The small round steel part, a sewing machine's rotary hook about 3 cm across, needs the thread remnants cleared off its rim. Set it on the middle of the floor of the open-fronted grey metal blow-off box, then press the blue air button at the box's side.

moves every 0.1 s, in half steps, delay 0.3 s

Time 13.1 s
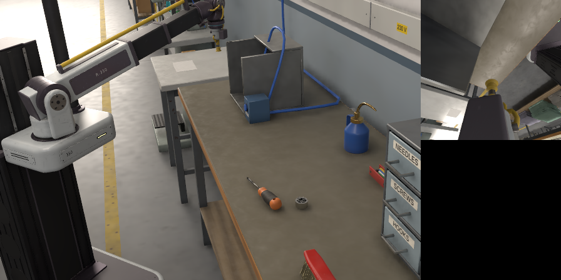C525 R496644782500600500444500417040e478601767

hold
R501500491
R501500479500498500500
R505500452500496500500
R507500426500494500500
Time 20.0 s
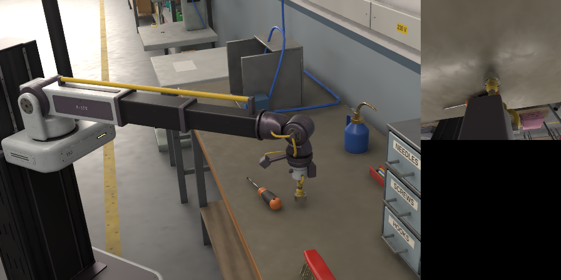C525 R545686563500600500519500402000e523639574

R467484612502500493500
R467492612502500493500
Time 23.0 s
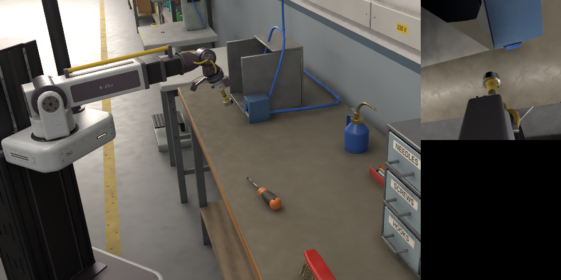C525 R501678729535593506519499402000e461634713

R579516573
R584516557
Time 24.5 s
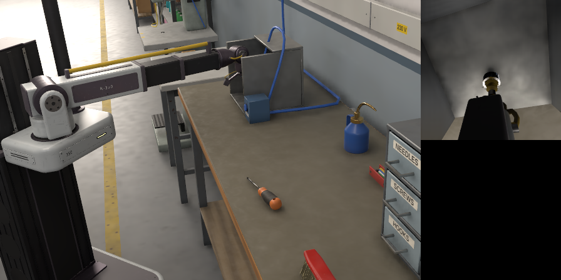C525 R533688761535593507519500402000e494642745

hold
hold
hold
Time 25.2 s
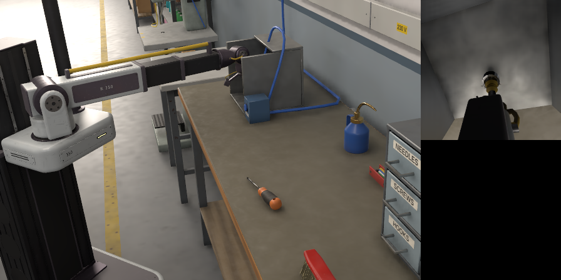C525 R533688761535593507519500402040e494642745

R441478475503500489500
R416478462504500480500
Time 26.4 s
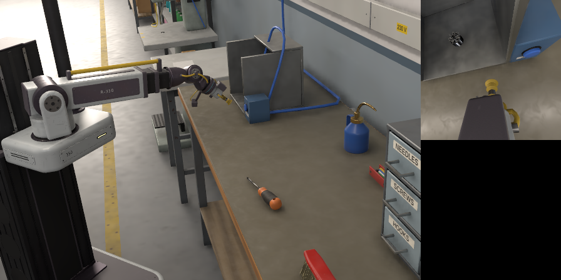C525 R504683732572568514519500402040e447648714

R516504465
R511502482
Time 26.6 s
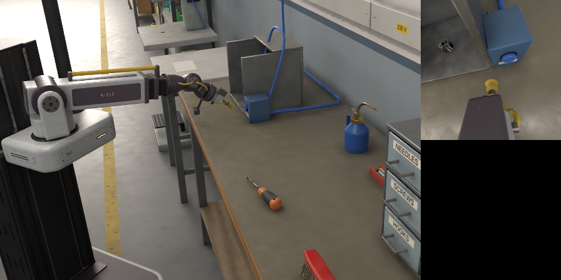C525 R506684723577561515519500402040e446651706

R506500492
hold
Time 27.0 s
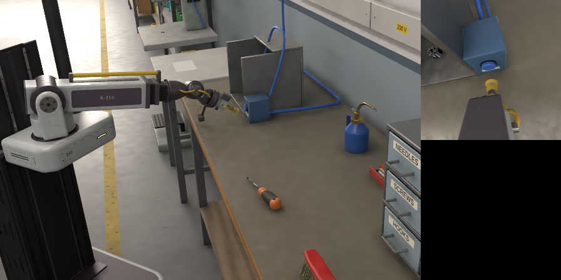C525 R510685715580558516519500402040e448653699

R509500503
R521500506
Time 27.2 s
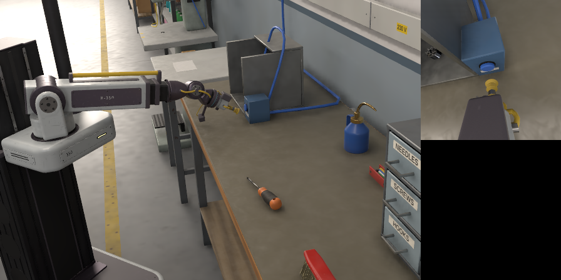C525 R510685714580558515519500402040e448653699

R532500507
R533500506
R527498504
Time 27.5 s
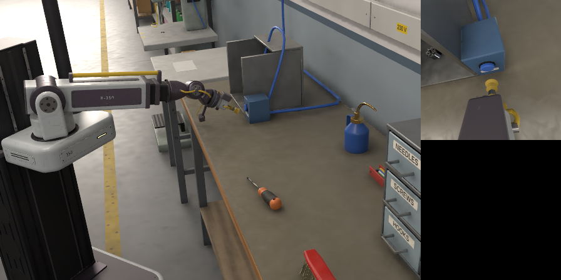C525 R511685714580558515519500402040e449653699

R518498503
R509498501
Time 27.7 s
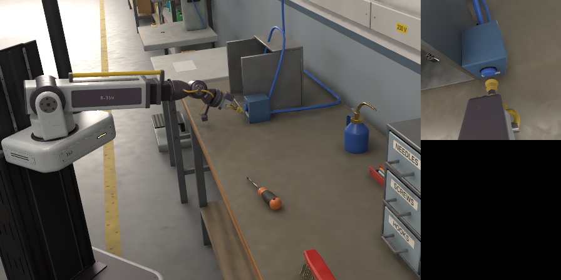C525 R514685715580558515519500402040e452653700

hold
hold
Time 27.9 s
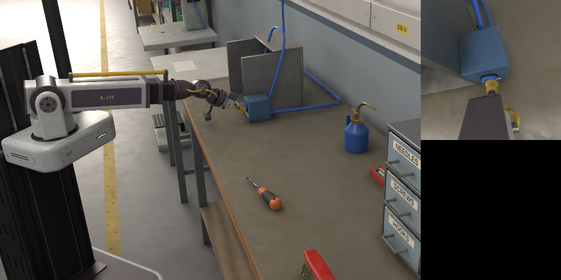C525 R517685716580558515519500402040e455653700

hold
hold
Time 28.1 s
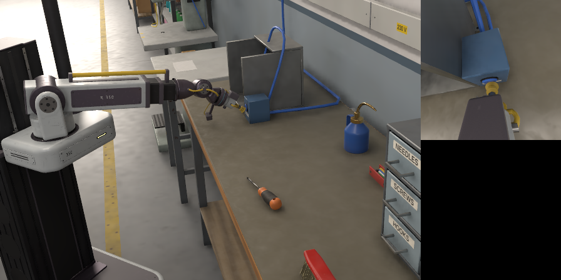C525 R517685716580558515519500402040e455653700

hold
hold
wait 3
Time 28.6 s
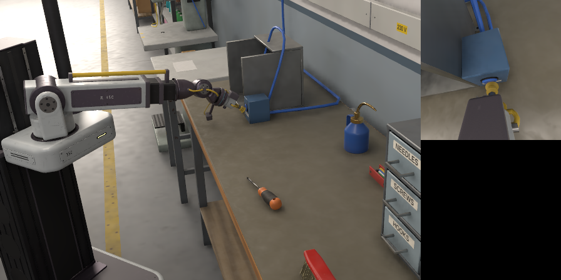C525 R517685716580558515519500402040e455653700

hold
hold
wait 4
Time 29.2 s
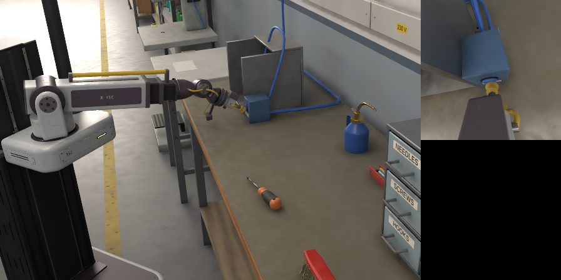C525 R517685716580558515519500402040e455653700

hold
hold
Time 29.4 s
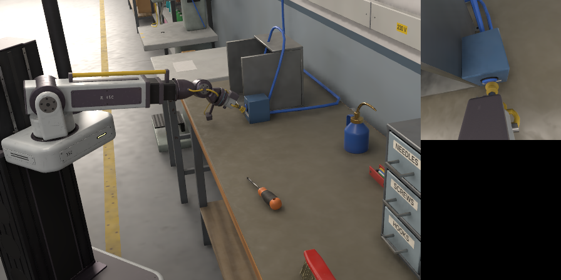C525 R517685716580558515519500402040e455653700

hold
hold
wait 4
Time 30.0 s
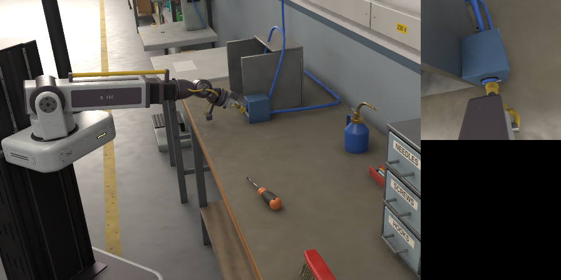C525 R517685716580558515519500402040e455653700

hold
hold
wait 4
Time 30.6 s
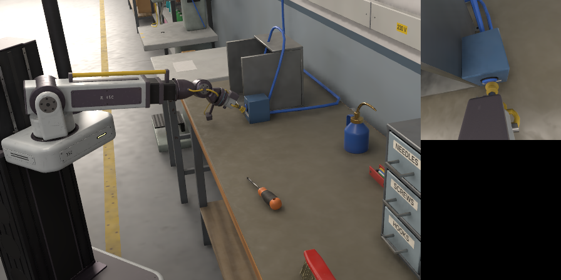C525 R517685716580558515519500402040e455653700

hold
R494500500
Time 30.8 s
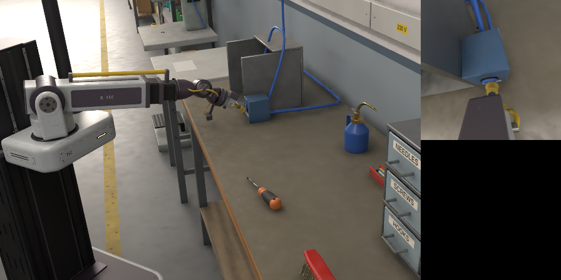C525 R517685716580558515519500402040e455653700

R482498497
R462492493499500509500
R446486490497500518500
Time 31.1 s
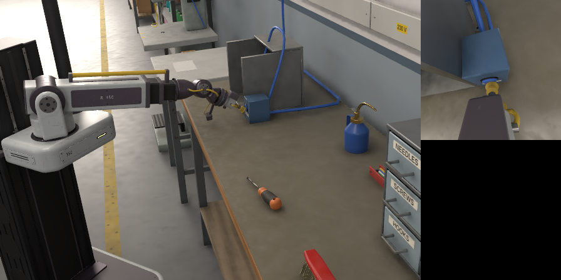C525 R517685716580558515519500402040e455653700

R437478487494500527500
R437474489494500533500
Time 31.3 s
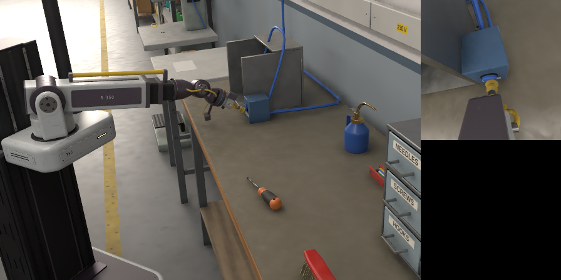C525 R514684715579559515519500402040e452652700

R444468489494500533500
R449466491493500532500
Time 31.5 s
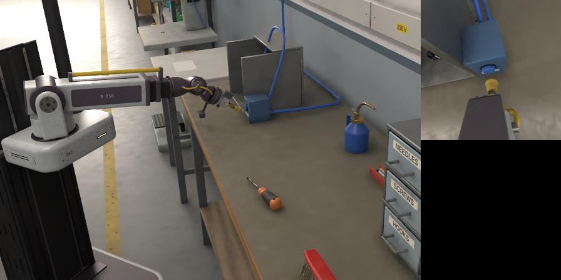C525 R508682714574566514519500402040e448648699

R460472492495500523500
R473480494497502516500
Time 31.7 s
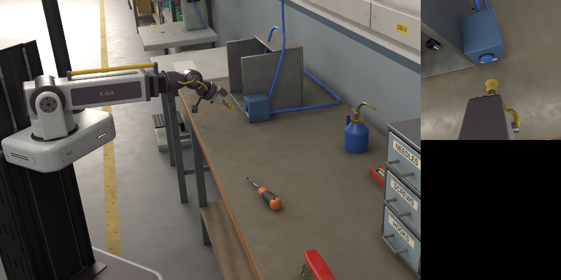C525 R503680713568572513519500402040e447645699

R486490496
hold
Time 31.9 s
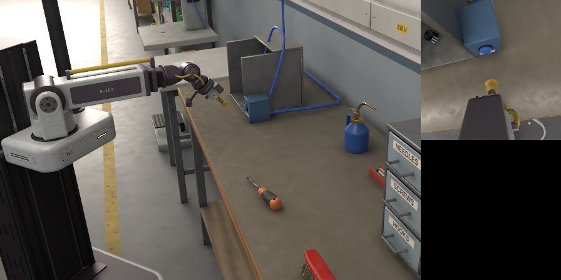C525 R498677712560579511519500402040e446639698

hold
hold
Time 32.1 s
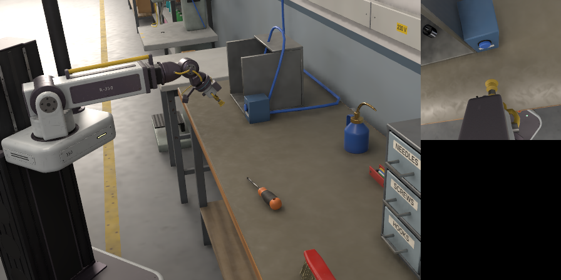C525 R496675712557582510518500402040e445636698

R500500500
hold
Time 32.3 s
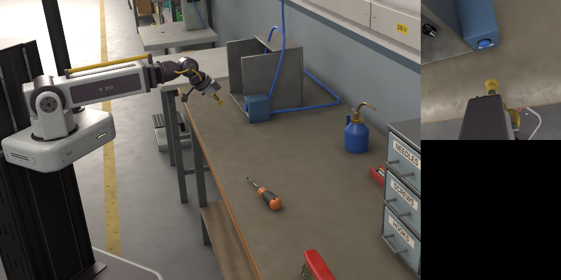C525 R496675712556582510518500402040e445636698

hold
hold
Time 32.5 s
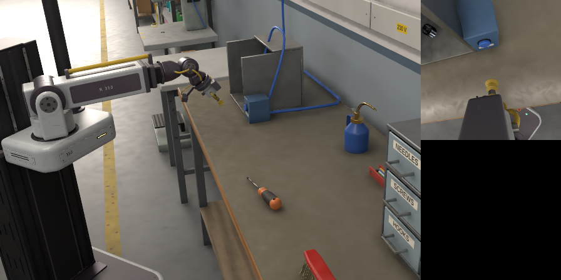C525 R496675712556582510518500402040e445636698

hold
hold
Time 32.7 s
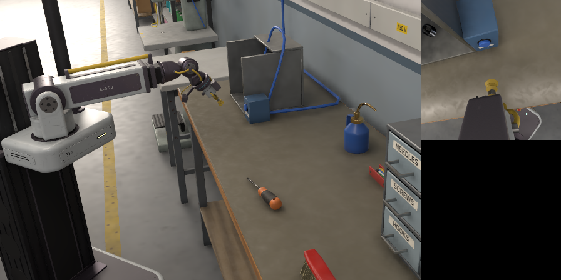C525 R496675712556582510518500402040e445636699

hold
hold
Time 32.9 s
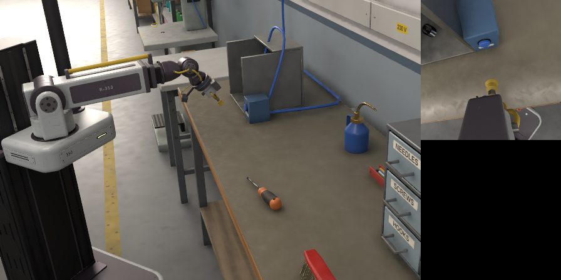C525 R496675712556582510518500402040e445636699

done
